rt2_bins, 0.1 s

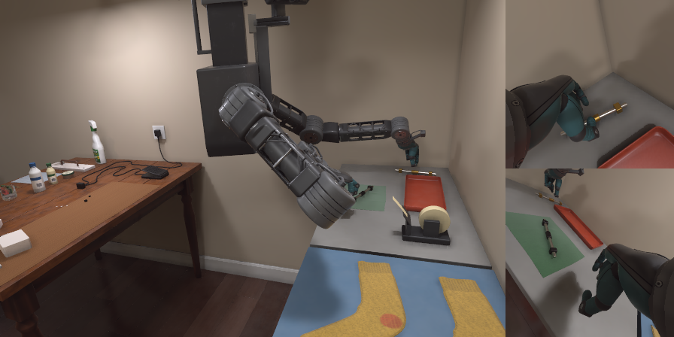R 343 -80 63, 17 0 -99, 98 6 17, 29, tips 16 17 107, 16 77 108, 6 44 74, -10 41 66. L 742 283 38, 19 -12 -97, -52 -86 0, 15, tips 17 -26 107, 17 -68 108, 6 -43 74, -10 -40 66. Base. Camera 96 -1162 561, -4 95 -32, 100 2 -8

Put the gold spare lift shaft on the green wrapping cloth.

0 128 128 128 128 128 128 179 128 128 128 128 128 128 128 128 128 128 128 128 128 128 127 128 127 128 216 128 128 128 128 128 128 128 128 128 128 128 128 128 128 128
